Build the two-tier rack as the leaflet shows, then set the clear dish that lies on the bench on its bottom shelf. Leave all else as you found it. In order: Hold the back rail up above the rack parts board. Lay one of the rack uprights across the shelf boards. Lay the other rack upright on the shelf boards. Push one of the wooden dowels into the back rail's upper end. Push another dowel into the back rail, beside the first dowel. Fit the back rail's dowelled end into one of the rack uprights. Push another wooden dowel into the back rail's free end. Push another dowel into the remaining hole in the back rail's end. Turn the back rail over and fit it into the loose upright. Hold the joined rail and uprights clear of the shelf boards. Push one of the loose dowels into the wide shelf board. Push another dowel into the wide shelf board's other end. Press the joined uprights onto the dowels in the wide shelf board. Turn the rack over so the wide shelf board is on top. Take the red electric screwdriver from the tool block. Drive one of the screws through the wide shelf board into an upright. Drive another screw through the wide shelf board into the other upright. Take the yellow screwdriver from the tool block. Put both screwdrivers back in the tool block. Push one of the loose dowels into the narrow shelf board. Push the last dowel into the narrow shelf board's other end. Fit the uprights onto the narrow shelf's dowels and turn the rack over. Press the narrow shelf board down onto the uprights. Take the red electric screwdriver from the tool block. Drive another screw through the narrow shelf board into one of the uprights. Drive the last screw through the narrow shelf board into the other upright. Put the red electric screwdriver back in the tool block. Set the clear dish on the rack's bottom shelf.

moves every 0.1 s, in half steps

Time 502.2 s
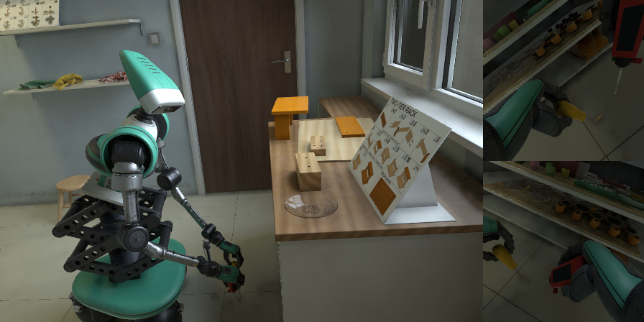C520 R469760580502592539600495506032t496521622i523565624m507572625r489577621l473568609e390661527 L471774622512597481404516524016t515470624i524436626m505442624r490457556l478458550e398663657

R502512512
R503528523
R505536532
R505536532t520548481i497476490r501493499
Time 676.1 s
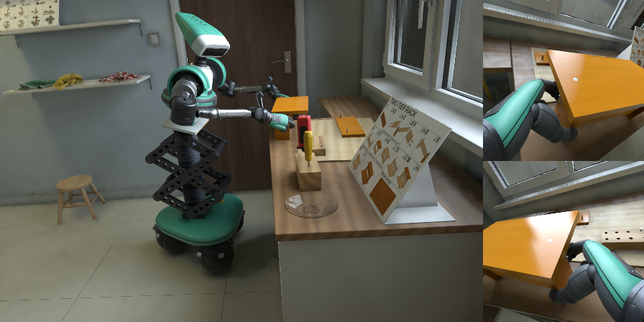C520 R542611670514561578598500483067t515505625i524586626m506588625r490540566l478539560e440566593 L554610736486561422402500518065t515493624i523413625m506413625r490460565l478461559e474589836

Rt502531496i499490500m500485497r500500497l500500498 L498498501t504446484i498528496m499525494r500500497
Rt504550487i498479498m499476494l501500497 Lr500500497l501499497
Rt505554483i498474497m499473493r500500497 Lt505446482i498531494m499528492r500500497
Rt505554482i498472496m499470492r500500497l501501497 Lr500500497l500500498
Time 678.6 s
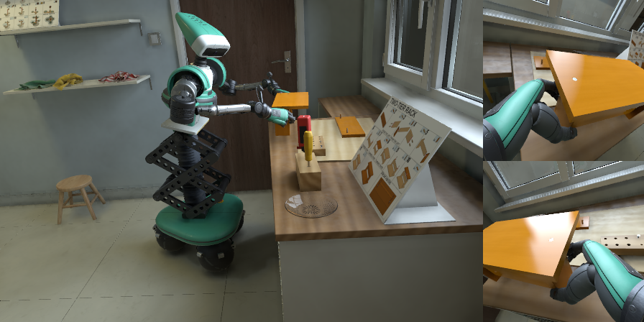C520 R542603670514562577598500482064t515508624i523587626m506587625r490543556l478542551e439564593 L554602736485561423402499518064t515492624i524414625m506414625r489457556l478458551e476587837

R541444493500498500500t504542490i499479498m500476495 L539444497t504455489i498525496m500522495
R565462489t504547487i499476497m500474493 L562462494499496498500t505451486i498527495m500524494
R580480487t504549486i499475497m500473493 L575482491t505450486
R586492485500498500500e569526519 L581492492t504451486i498527496
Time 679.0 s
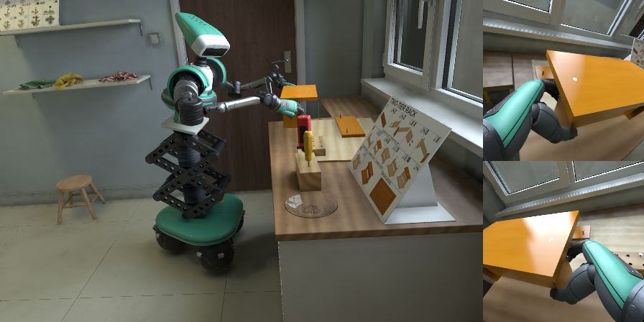C520 R555595669513562577599501483064t515508624i524587626m506587625r490543556l478542551e449568595 L566595734486561422402499517063t515493624i523414625m506414625r489457556l478458551e486590830

R586492485t504548486e570522523 L579492490499496498500t504452487i498526496m500523495
R584492486500498497500t504547487i498476497e568520527 L578492491t504454488i498525496m500521495
R583492485 L578492491500494497500t504456490i498523497
R578492486499498498500t504545488i498477497m499475494 L573494492t504457490m500520496
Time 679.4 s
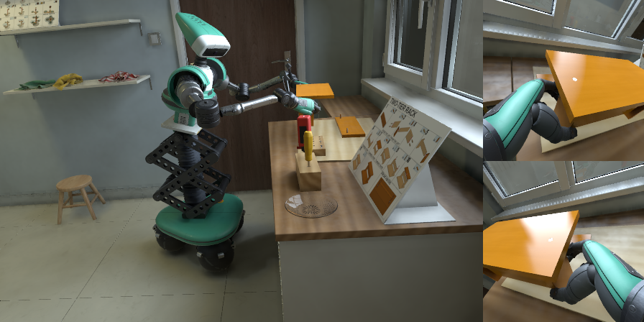C520 R573594666511562578599501486064t515508624i524587626m507587625r490543556l478542551e464572601 L583594732487561422401499516063t515493625i524415625m506414625r489457556l478458551e498593819

R574494487i498478497 L569494493t504458490i498522497m500519496
R565492489t504544489m499476494 L562494494499496498500t504459491
R558494489500500497500t504543490i499479498 L553492496
R548492490 L545494495
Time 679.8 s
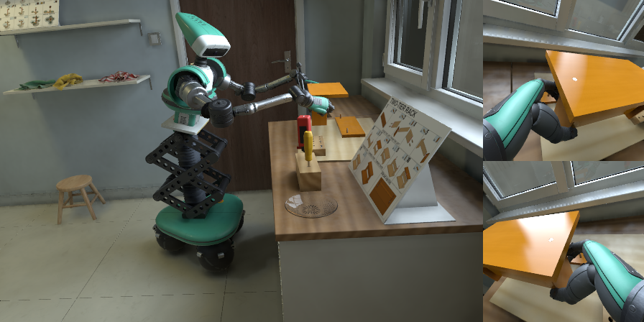C520 R587594664510562578599501487064t515508624i523587625m506586625r490543556l478542551e476574608 L596593729488561422401499515063t515493625i524415625m506414625r489457556l478458551e506591810

R539494491 L536494497500496497500
R522496495 L520494499
L507496502
hold
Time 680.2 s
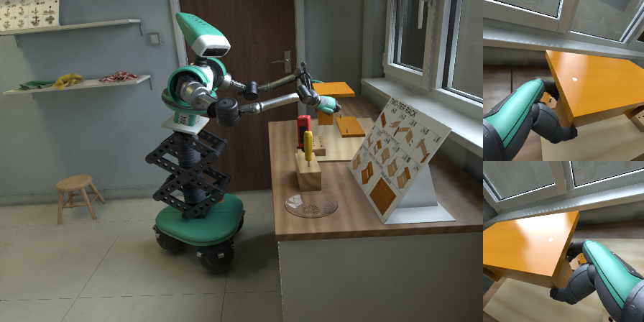C520 R593594663510562578599500487064t515508624i523587625m506586625r490543556l478542551e481574612 L602593729489561422401499514063t515493624i524415625m506414625r489457556l478458551e509589806

hold
hold
R499496498 B504500499
B510500499
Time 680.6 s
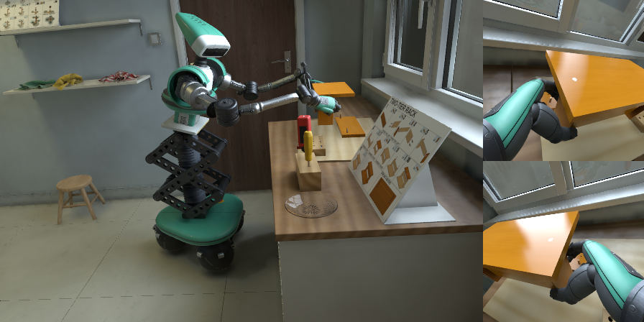C520 R593593663510562578599500487064t515508624i523587625m506586625r490543556l478542551e481575612 L602593729489561422401500514063t515493624i524415625m506414625r489457556l478458551e510590806

R500496497500500500500 B517501499
B522501499
B527501499
B530501499
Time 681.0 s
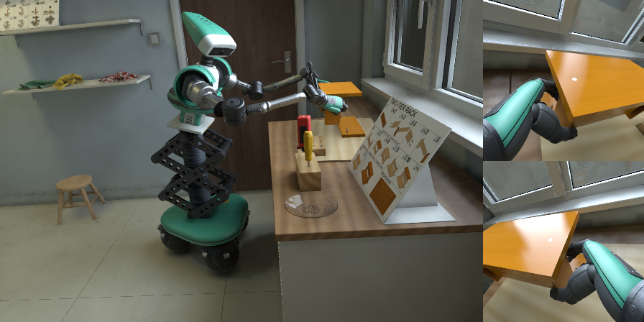C520 R602594661510562578599500487064t515508624i523587625m506586625r490543556l478542551e490574610 L611593727489561422401500514063t515493624i524414625m506414625r489457556l478458551e519590805

B532501498
B532500498
B530501498
B527501499
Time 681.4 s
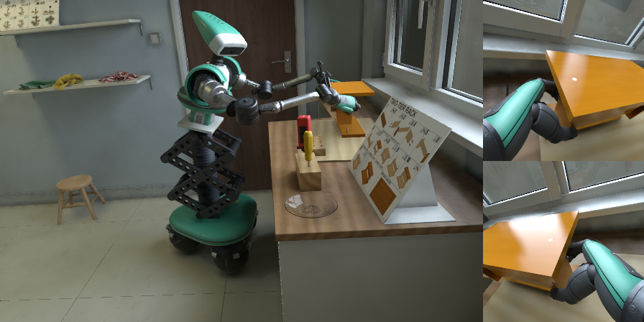C520 R615594658510562578599501487064t515508624i523587625m506586625r490543556l478542551e502574608 L624594724488561422401500515063t515493625i524414625m506414625r489457556l478458551e533590802

L495492504499498498500 B522501499
B515500499
B508500499
hold
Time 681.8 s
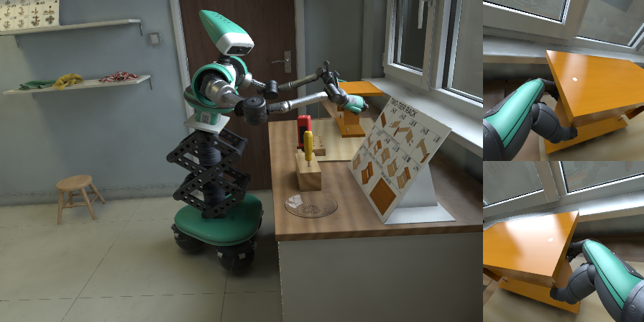C520 R622594657510562578599501486064t515508624i523587625m506586625r490543556l478542551e509574607 L631594723488561422401499515063t515493625i524414625m506414625r489457556l478458551e539590801

hold
hold
hold
hold
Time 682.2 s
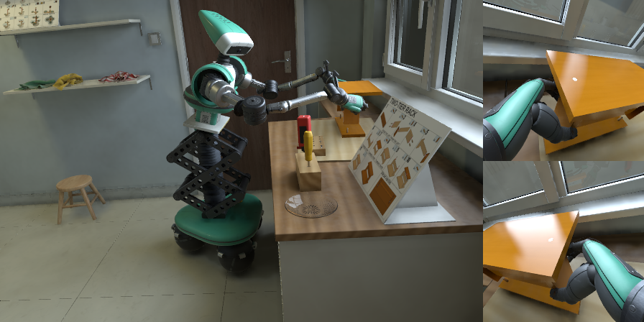C520 R622594657511562578599500486064t515508624i523587625m506586625r490543556l478542551e509574607 L631593723488561422401500515063t515493624i524414625m506414625r489457556l478458551e540590801

Rt503543490
hold
hold
hold
R498500501 L497500503
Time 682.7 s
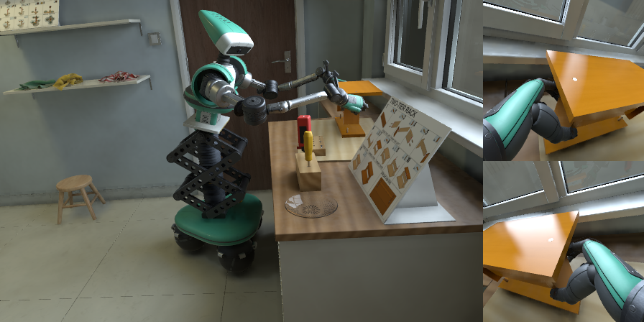C520 R622594657511562578599500486064t515508624i523587625m506586625r490543556l478542551e509574607 L631593723488561422401500515063t515493624i524414625m506414625r489457556l478458551e540590801

R497506503500500497500 L498506504500500497500
R497510503 L499508506
R497508503500500497500 L498506504500500497500
R498506501500500497500 L498504504
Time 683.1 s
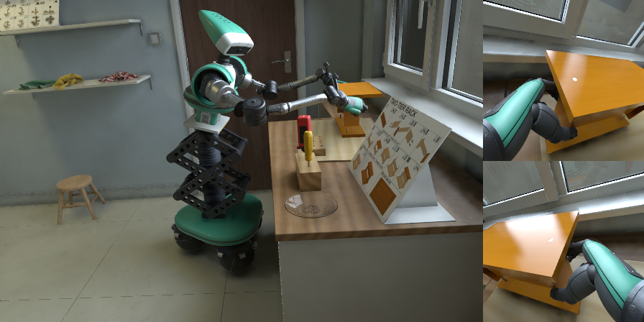C520 R622596657511562578599499486064t514508624i523587625m506586625r490543556l478542551e509576607 L631596723488562422401501515063t515493624i524415625m506414625r489457556l478458551e539590801

R497502503 L498502504500500497500
R497498500500502497500
R497496500
L498496501499498498500
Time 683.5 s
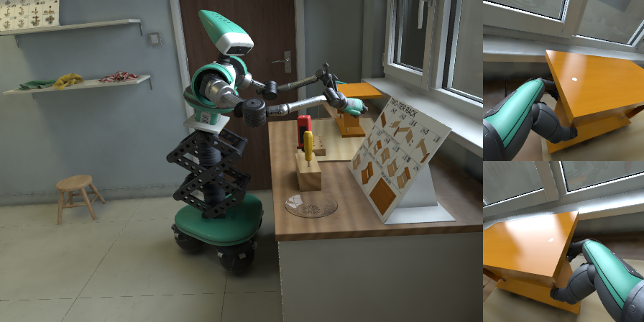C520 R622597658512561578599498486064t514508624i523587625m506586625r490543556l478542551e508576607 L631596723488562422401501516063t515493624i524415625m506414625r489457556l478458551e539591801

hold
hold
hold
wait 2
R497492500 L497490503
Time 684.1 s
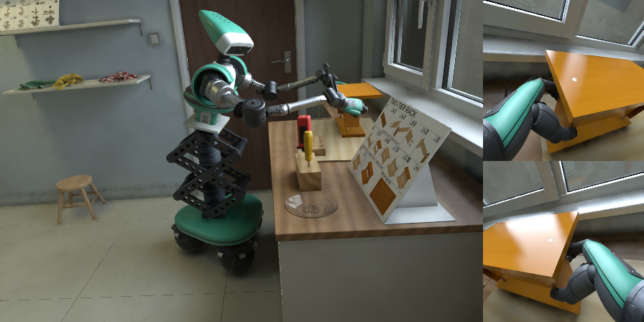C520 R622597658512561578599498486064t514508624i523587625m506586625r490543556l478542551e508576607 L631597723489562422401501515063t515493624i524415625m506414625r489457556l478458551e539591801

hold
R496492498 L497492503
R496494498
hold
R497496500
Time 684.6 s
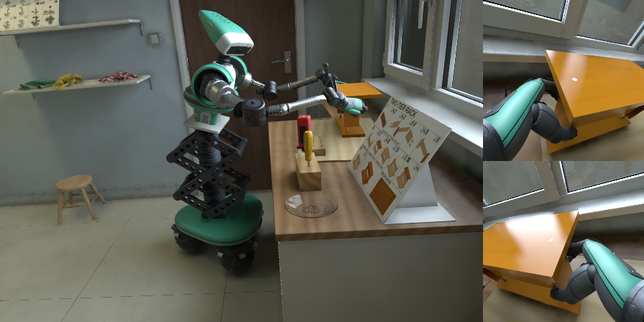C520 R622597658512561578599498486064t514508624i523587625m506586625r490543556l478542551e508576607 L631596723489562422401501515063t515493624i524415625m506414625r489457556l478458551e539591802

R497498500 L500498503
R497500500 L500500503
R499500498 L498500501
R499500498 L498500501
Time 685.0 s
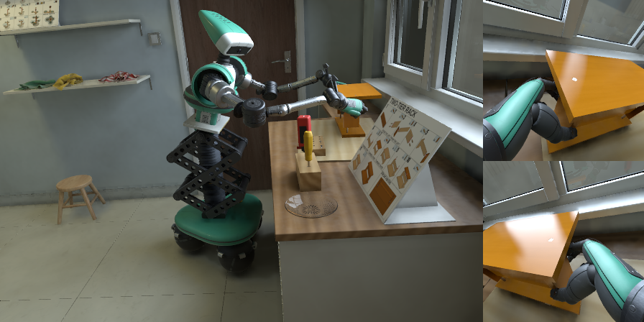C520 R622598658512561578599498486064t514508624i523587625m506587625r490543556l478542551e508577607 L631597723489562422401501515063t515493624i524415625m506414625r489457556l478458551e538591801

R497500500 L498500501
R497500500 L498500501
R496500498 L498498501
L498498501
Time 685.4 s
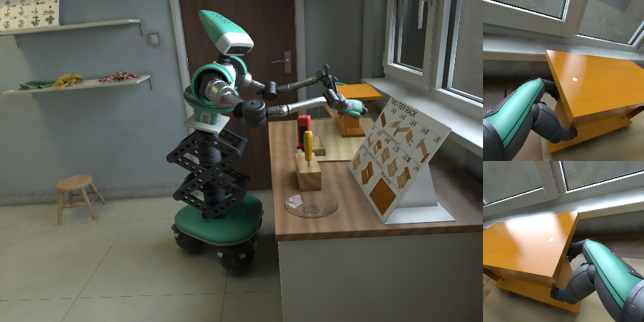C520 R622599658512561578599498486064t514508624i523587625m506586625r490543556l478542551e508577608 L631598723489562422401501515063t515493624i524415625m506414625r489457556l478458551e538591801

R497498500
L498498504
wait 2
R497498500 L498500501
R497502500 L498502501
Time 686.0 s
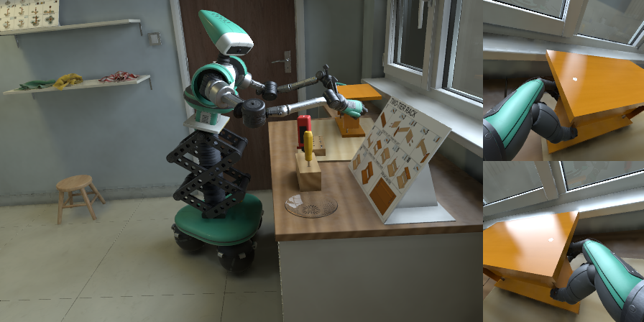C520 R622599658512561578599498486064t514508624i523587625m506587625r490543556l478542551e508577608 L631598723489562422401502515063t516493625i524415625m506414625r489457556l478458551e538591801

R497504500 L497504503
R497506500 L498506504
R497506500 L500508503t504456490i497524497m500520496
R497508500 L498510501t504454488i497525496m500521495
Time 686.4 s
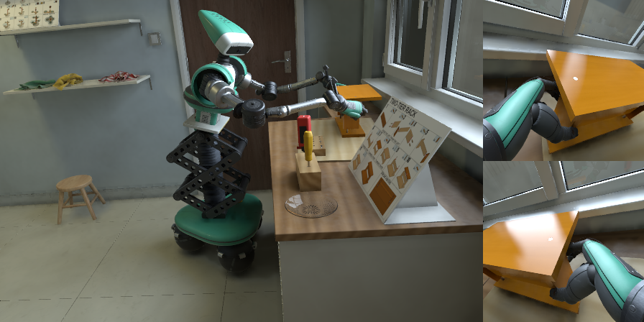C520 R622600658512561578599498486064t515508624i524587626m506587625r490543556l478542551e508578608 L631599724489561422401502515063t517493625i524414625m507414625r489457556l478458551e538592801

Rt503544489i498477498m500475494
Rt503545488i498477497
hold
R498504501t503547487i498475497m499473493
hold
Lt502455489m499521496
Lt501456490i497524497m499520496
R498508501t502546487i498476497m499474493 L498508501
R498512501 L498512501
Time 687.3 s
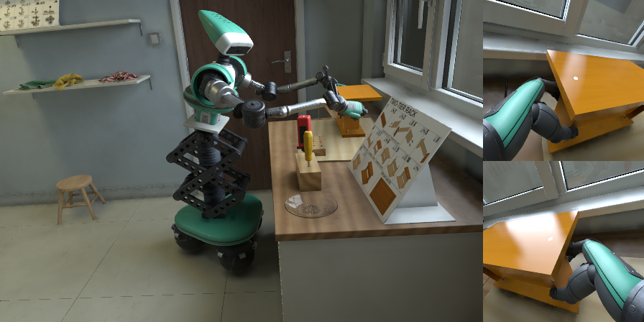C520 R622600657512561578599498486063t516509624i523587626m507587625r490543556l478542551e508578608 L631600724489561422401502515063t517492625i523414625m507414625r489457556l478458551e538592801

R497516500 L497516500
R497518500 L497518500
R498518501t501545488i499476497m499474494 L498520501
R498518501 L498520501t500456489i499525497m499521496
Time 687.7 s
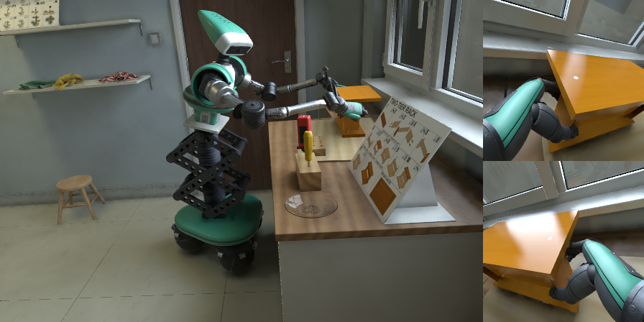C520 R622601657513561578599498486063t517509624i524587626m507587625r490543556l478542551e508579608 L631601724490561421401503515063t518492625i523414625m507414625r489457556l478458551e538593801

hold
R498516501 L499516498t500453488i498526496m499523495
Rt500544489i497477498m499475494 Lt500451486i498528495m499524494
hold
Lt499451486
hold
Rt500546487i498475497m499473493 Lt499453487i497527496m498523495
R498518501 L499518498t498454488i497526496
R498522501 L499522498t498455488m498522495
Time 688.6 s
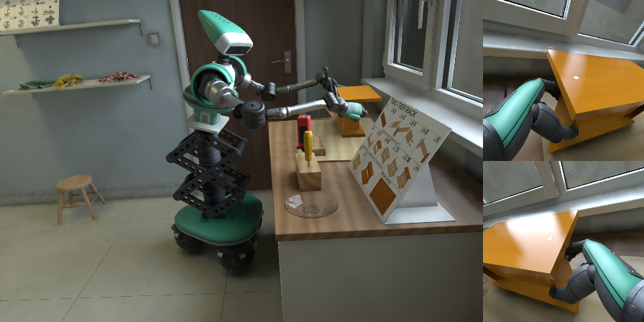C520 R622602657513561578599497486063t517509624i524587626m507587625r490543556l478542551e508579608 L631601724490561421401502515063t518492624i524414625m508414625r489457556l478458551e538593801

R498526501 L499526498
R498528501 L499528498t497456489i499525497
R498530501t498545488 L499530498
R498530501 L499532498
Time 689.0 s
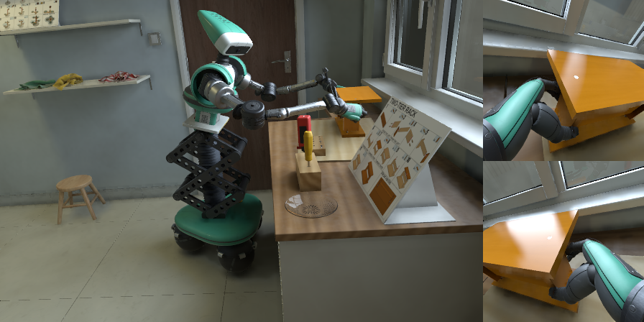C520 R622603657513560579599497486063t518509624i525587626m508587625r490543556l478542551e508580609 L631602724490561421401503515063t518492624i525413625m507414625r489457556l478458551e537593801

hold
R500528503 L499528498
hold
Rt497544488i498476497m498474494
hold
Lt495456489
L499528498
R498530501 L499532498
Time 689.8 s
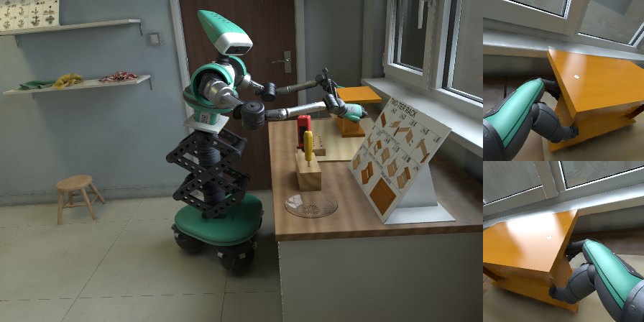C520 R622603657513560579599497486063t518509624i525587626m508587625r490543556l478542551e508580609 L631602724490560421401503515063t518492624i525413625m508414625r489457556l478458551e537593801

R498534501 L499534498
R498538501t501544488i497477497m498475494 L499538498t500456489
R500540503 L499540498
R500540503 L499542498
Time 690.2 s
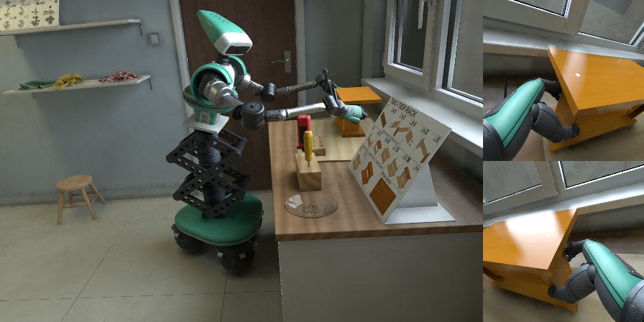C520 R622605657513560579599497486063t521509624i525588625m508587625r490543556l478542551e508581609 L631604724490561421401503515063t521492624i525413625m507414625r489457556l478458551e537594801

R500536503 L497536497t498454488i497526497m498523495
Rt498543489i497478498m498476495 L497536497t498453487i497527496m498523494
hold
Rt497542490
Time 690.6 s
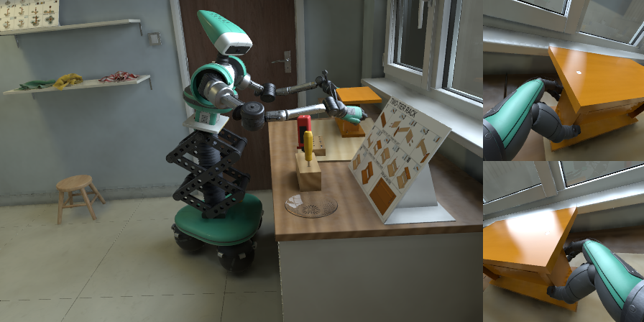C520 R622606657514560579599496486063t522509624i525588625m507587625r490543556l478542551e508581609 L631605724490560421401504515063t523491624i526413625m507414625r489457556l478458551e537594801

hold
hold
R498524504 L499524496t497455488i496526497m499523495
R498516504 L499516496
R500506503 L499506496
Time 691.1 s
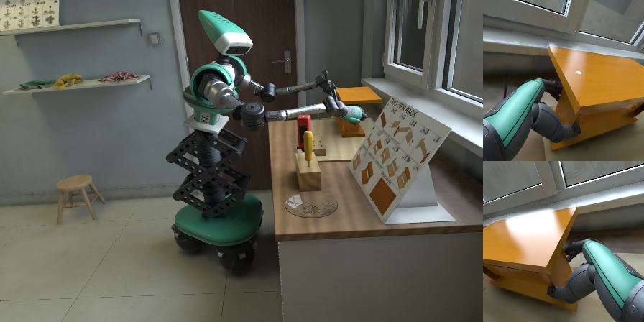C520 R622605657513560579599497486063t521509624i525588625m507587625r490543556l478542551e508581609 L631605724490561421401503515063t523491624i525413625m507414625r489457556l478458551e537594801

R500498503t498543489i497477498m499475494 L497498497
R500490503 L497490497
R498482501t501545488 L499482498
R498474501 L499474498t501456489i498525497m500522495
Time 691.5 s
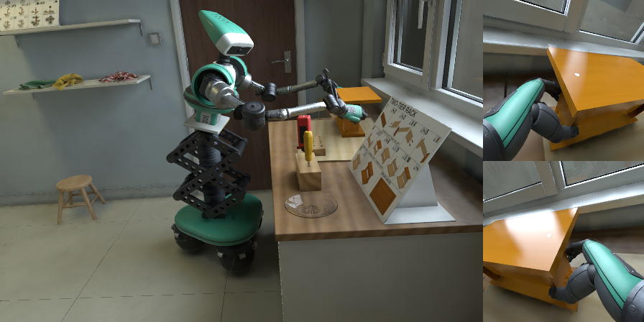C520 R622604658512562578599498486064t518509624i523587625m505587625r490543556l478542551e508580608 L631604724489562422401501515063t519492624i523413625m506414625r489457556l478458551e537593802

R497470500 L497468500
R496476501 L496476501t502458490i499524497m500521495
hold
Lt502459490i500523497
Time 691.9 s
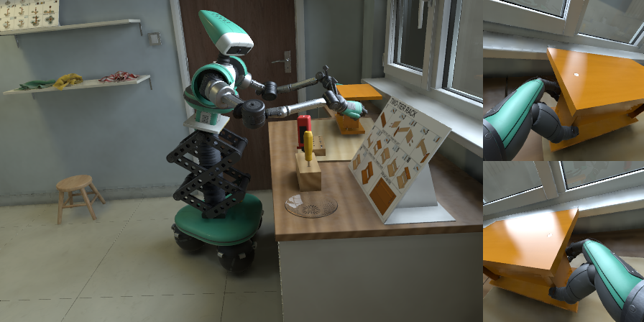C520 R621600658512561578599498486064t518509624i523587625m505587625r490543556l478542551e508578608 L631600724489562422401501515063t519492625i523413625m505414625r489457556l478458551e538592802

Rt504544488 Lt503459490
hold
hold
Lt503459491m500520496
hold
